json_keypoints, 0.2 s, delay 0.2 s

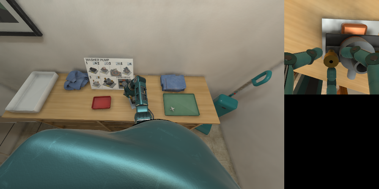R 443 282 103, 0 0 -100, 29 -96 0, 40, tips 0 -28 152, 25 14 153, -24 14 152. Base. Camera 91 28 885, 46 21 -87, 41 -91 0
{"arm": {"points": [443.0, 281.8, 223.1, 433.9, 310.3, 103.1, 451.3, 253.3, 103.0], "thumb": [0.0, -27.6, 152.5], "index": [24.8, 14.3, 152.7], "middle": [-24.3, 14.0, 152.4]}, "base": [0.0, 0.0, 0.000]}

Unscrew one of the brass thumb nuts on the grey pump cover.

{"arm": {"points": [441.2, 281.7, 222.7, 430.0, 299.3, 102.8, 451.7, 263.9, 102.7], "thumb": [0.0, -16.7, 149.6], "index": [12.7, 7.6, 148.8], "middle": [-12.7, 7.5, 148.5]}}
